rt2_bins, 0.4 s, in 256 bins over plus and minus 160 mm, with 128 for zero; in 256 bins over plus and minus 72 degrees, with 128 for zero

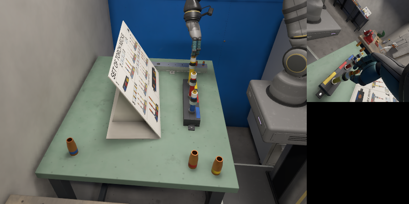R 422 -90 191, 1 0 -100, -9 100 0, 16, tips 13 25 104, 20 54 105, 5 53 105. Base. Camera 506 747 627, 7 -76 -64, -100 -9 0

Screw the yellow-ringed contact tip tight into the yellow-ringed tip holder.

0 130 128 128 128 129 177 206 128 128 128 128 128 128 128 128 128 128 128 128
